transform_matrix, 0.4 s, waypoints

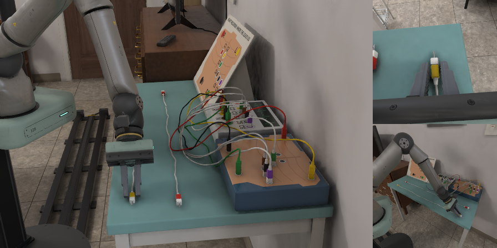R 601 -184 17, 39 -61 -68, -84 -54 0, 17. Base. Camera 1130 -918 567, -42 82 -39, 89 45 -3
matrix: 0.365 -0.844 0.394 0.601 -0.578 -0.537 -0.614 -0.184 0.730 -0.003 -0.684 0.017; gripper: 0.017
base: 0.000 0.000 0.000

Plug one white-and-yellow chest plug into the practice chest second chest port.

matrix: 0.365 -0.843 0.394 0.601 -0.578 -0.537 -0.614 -0.184 0.730 -0.003 -0.684 0.021; gripper: 0.000
